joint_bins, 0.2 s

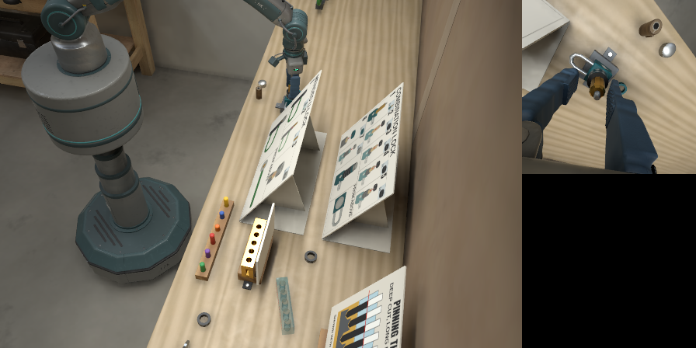R joints 39 60 70 7 50 -12, 575 -415 95, 5 8 -100, 52 85 9, 47. Torso joints 304. Base. Camera -314 -1389 1200, 39 50 -77, 78 -62 -1

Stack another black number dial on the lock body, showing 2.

130 116 133 127 135 127 134 128 128 128 128
